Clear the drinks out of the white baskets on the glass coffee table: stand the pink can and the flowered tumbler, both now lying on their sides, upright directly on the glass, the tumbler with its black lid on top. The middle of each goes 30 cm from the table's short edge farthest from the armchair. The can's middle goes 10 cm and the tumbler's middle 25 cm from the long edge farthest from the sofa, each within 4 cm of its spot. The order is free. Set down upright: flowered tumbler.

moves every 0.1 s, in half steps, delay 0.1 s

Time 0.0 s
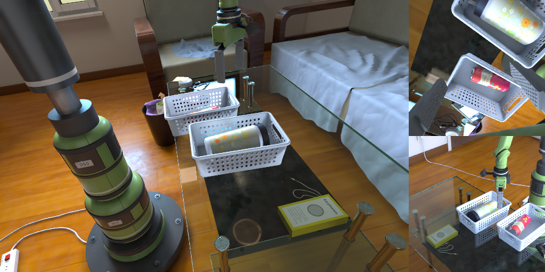C537 R513565415500600500444500417104

hold
R500504493499496502500
R501508484498488503500
R503516471498480506500
R504522459499472509500
R501526452499468509500
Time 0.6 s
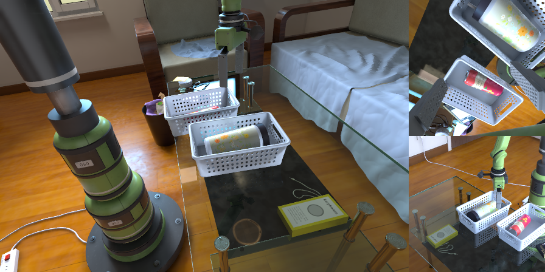C537 R513569409495600498457497410104

R500528450502466508500
R497530447503466507500
R494532448504466505500
R494532448505464503500
R491534446503464502500
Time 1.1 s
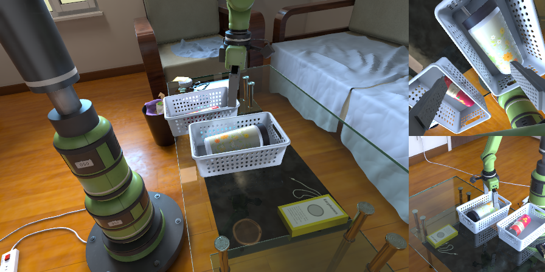C537 R513576397490600499485497401104

R489534444503464499500
R487536448503466499500
R487532455501470498500
R490524464501476498500
R495514479501486498500
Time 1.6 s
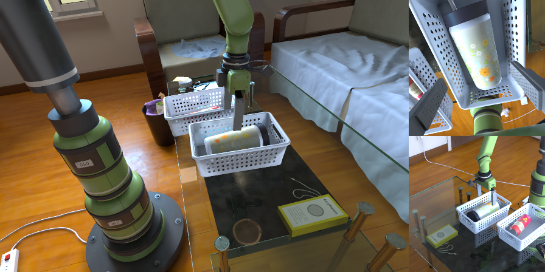C537 R509586382491600499518500402104

R498506492
hold
hold
R502502501
R502516501499500502500
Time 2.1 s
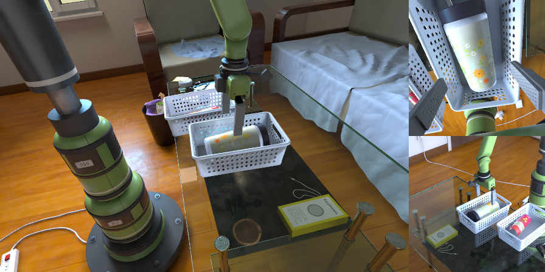C537 R509586381491600499520500402104

R503534502
R504552501499500504500
R506566499498500506500
R507570500499500502500
R512568503501500496500
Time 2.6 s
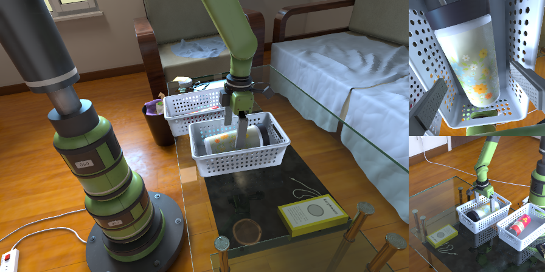C537 R510599381488599497520500402104

R509556504
R506538502
R503526499
R500520500
R500510500501500498500
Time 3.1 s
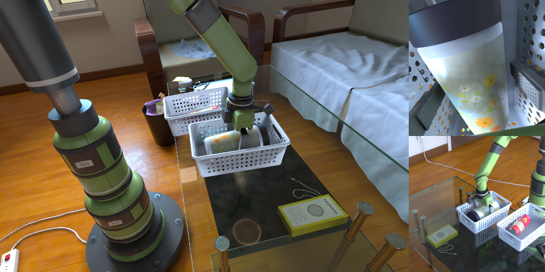C537 R512611382490599498520500402104

hold
hold
R500500500498500499464
hold
R502500501500500500500
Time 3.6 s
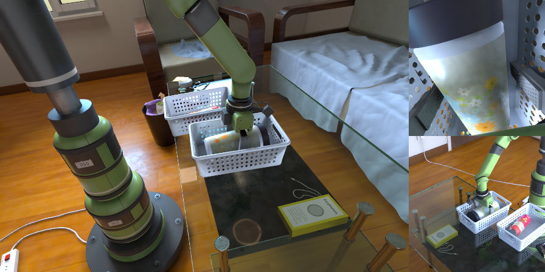C537 R512612382491600498520499402102

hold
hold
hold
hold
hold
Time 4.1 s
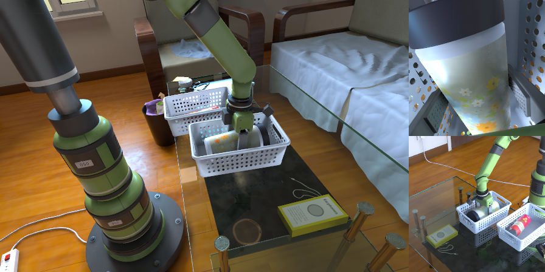C537 R512612382490600498520500402080

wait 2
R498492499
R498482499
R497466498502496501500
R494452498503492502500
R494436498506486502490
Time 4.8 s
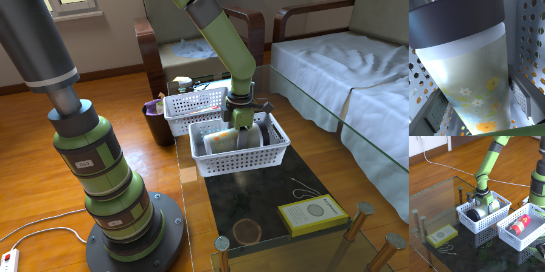C537 R511608382490600498521500402081

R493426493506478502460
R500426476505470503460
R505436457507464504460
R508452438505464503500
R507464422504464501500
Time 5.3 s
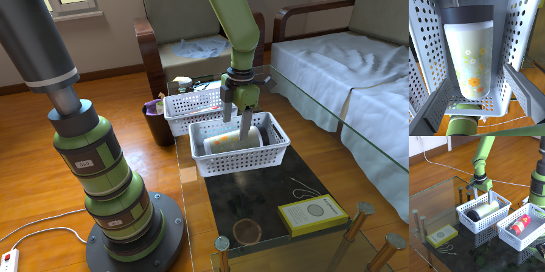C537 R511590376489599501543506410081

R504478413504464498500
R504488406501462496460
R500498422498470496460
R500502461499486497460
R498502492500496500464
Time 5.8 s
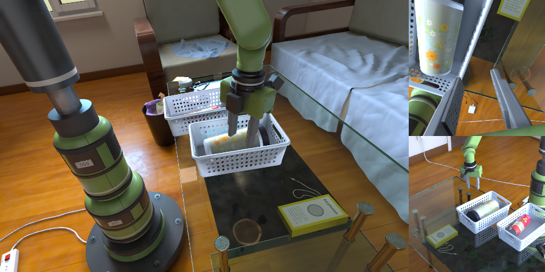C537 R512584354490600500570507429035

hold
hold
R500500510499506502540
R500500522497514501540
R499502533497520501540
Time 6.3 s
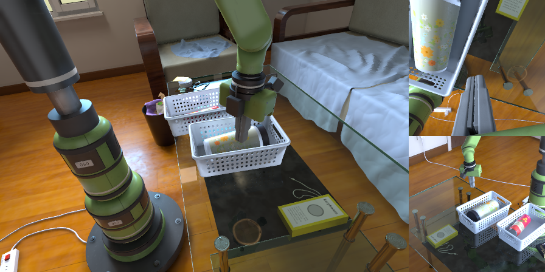C537 R512584353490599500570507429000

R500502543494526501540
R498502549494530501540
R497502551494532501540
R494504552494532498540
R493504553495532497540
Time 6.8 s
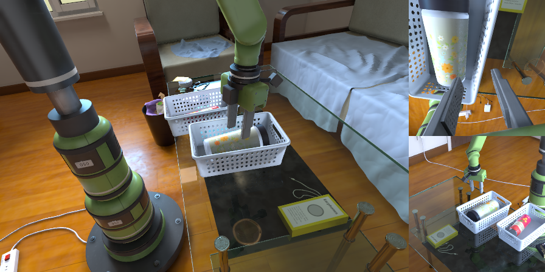C537 R512585365489599498550504414051

R491504552499530494538
R492504548500528493500
R492506540501524496500
R493504529501516496500
R495502514501508498500
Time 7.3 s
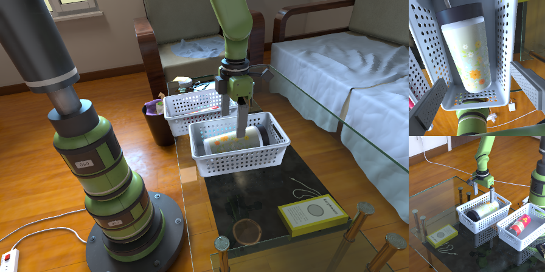C537 R510586378493600498525500403103

hold
hold
hold
R504518501
R506540502499502502500
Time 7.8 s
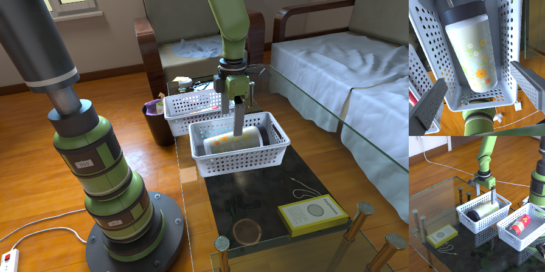C537 R509586380494600499522500402103

R506560502
R504572501501500503500
R506578502500498500500
R509576501501498496500
R511558502
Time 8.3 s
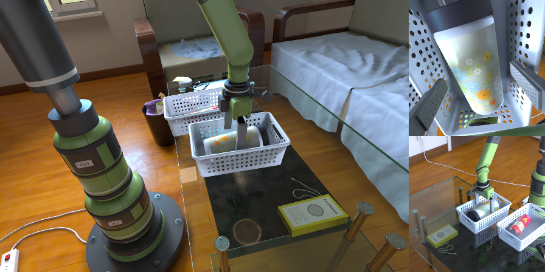C537 R511605381492600498522500402103

R513538502
R511524502
R502518501
hold
hold
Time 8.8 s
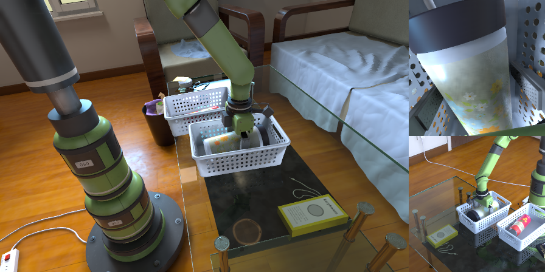C537 R512613381493600499522500402103

R503500499500500500460
R500500500500500500460
R500500500500500500460
R500500500501500498460
R500500500500500500460
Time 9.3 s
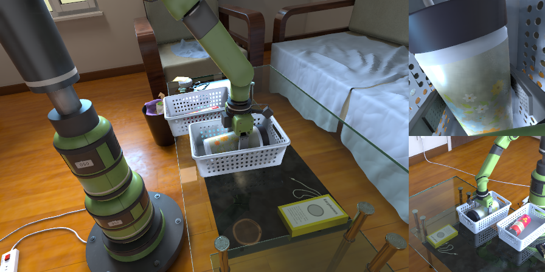C537 R513613381493600499522500402081

R500500500500500500490
R500500500500500500490
R500500500500500500490
hold
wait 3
R498492499
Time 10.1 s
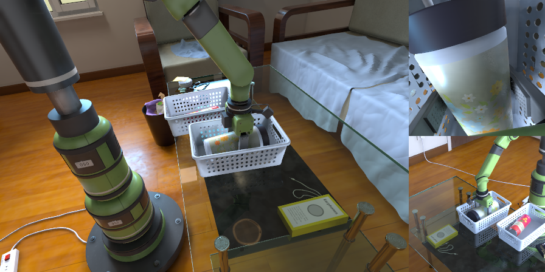C537 R513613381494600499522500402081

R498480499500498500500
R500462500500496500500
R494448501501492503500
R492430502503484507500
R491418496506476509500
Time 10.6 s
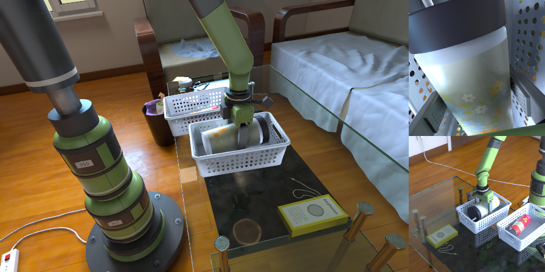C537 R511602381492600499529502404081

R490422479507468507500
R491438460505464506500
R493458442505464503500
R495470426506464502500
R494480413506462499500
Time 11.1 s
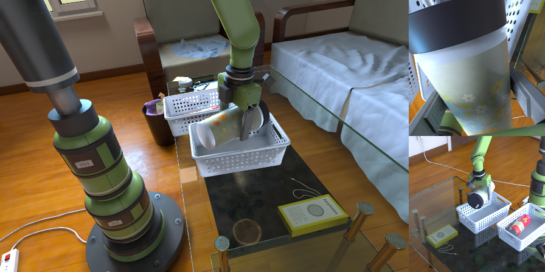C537 R509587371488599502555508417081

R494486409502462497500
R494496406501464496500
R493504403502464494500
R489514398500464493500
R488522397497466493500
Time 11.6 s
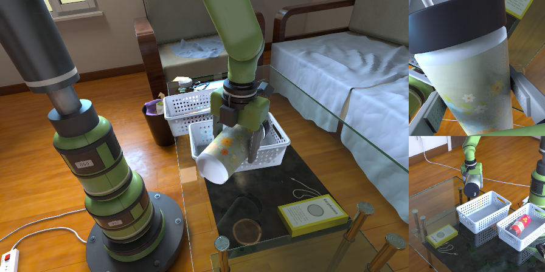C537 R507586343492600501582507443081

R483540404496466495500
R483558418495466494500
R482580444494466491500
R486592471494468491500
R490584490495478494500
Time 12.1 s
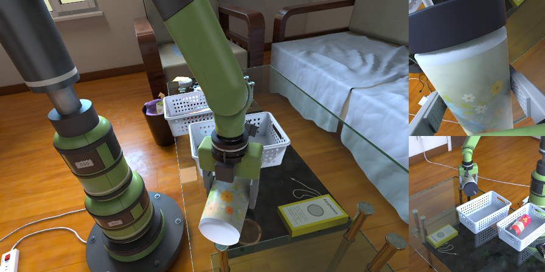C537 R503604324499600496596500472081

R493564500495486497500
R497542505
R499522504
R500508500
R500502500
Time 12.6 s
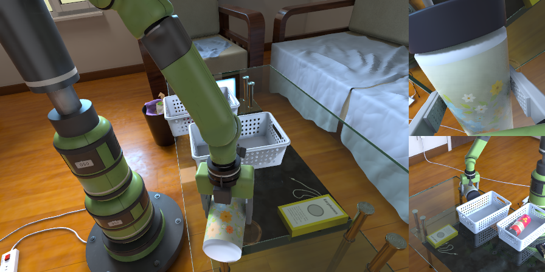C537 R502614324501600493598498478081

hold
hold
R499502502500500500514
hold
hold
hold
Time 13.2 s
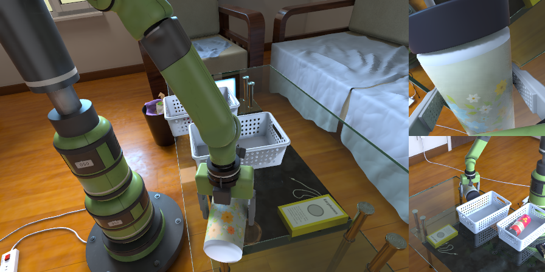C537 R501615324501600494597498478095

R501498498497500501500
R501496498490500500500
R500492500481500504500
R501490506473500508500
R503490507467500509500
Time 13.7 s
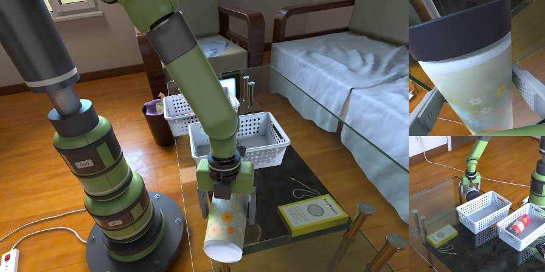C537 R502614324499599483598497478095

R501494506466502508500
R501498503469502506500
R502498501476502503500
R502498501486500503500
R502500501494500501500
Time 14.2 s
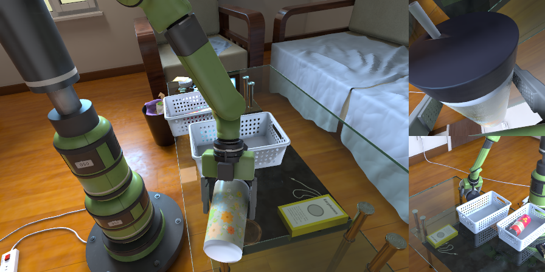C537 R502612326493590458598497478095

R500500500
hold
R500500500500500500460
R500500500500500500460
R500500500500500500460
R500500500500500500460
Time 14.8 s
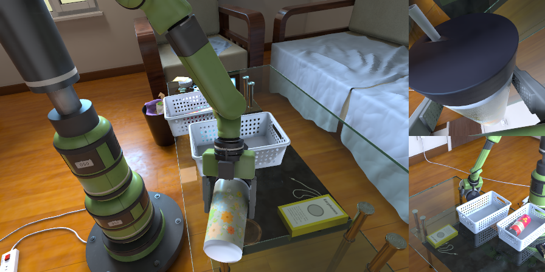C537 R502612326493590457597497478085

R500500500500500500490
R500500500500500500490
R500500500500500500490
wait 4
R501492498
R504482498501502498500
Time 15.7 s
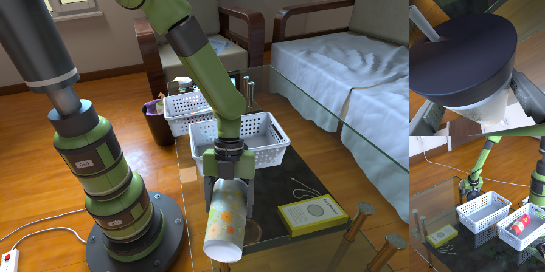C537 R502612326493590457597497478082

R512470501506506492500
R519466503510512485500
R525470505515518478500
R530480506517520478500
R532484507519520476500
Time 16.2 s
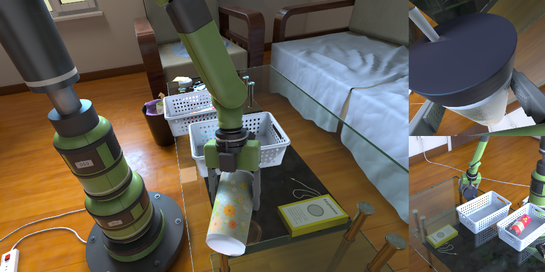C537 R507605326501594466594487467082

R532484510517520475500
R531484514519520476500
R531484514519518476500
R529482515519518476500
R529482515520520475500
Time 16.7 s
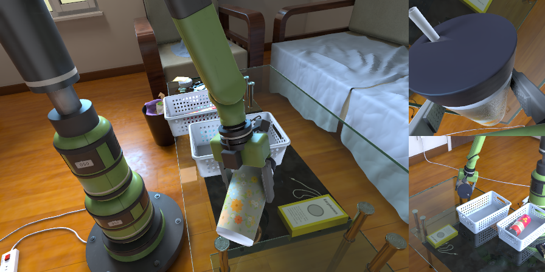C537 R516600330519596482580474445082

R530480513520520475500
R530480513519520476500
R530480513519520476500
R530480513517518475500
R528478512517518475500
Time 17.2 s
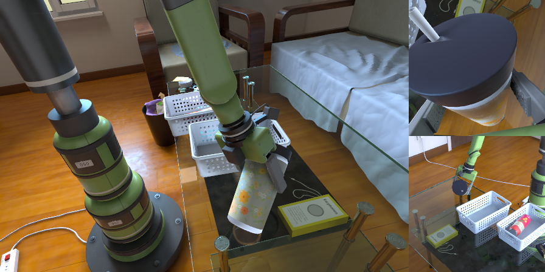C537 R524595333537592492562469428082

R528478512519520476500
R527476514519520476500
R525478512517518475500
R527480511517518475500
R524484511519520476500
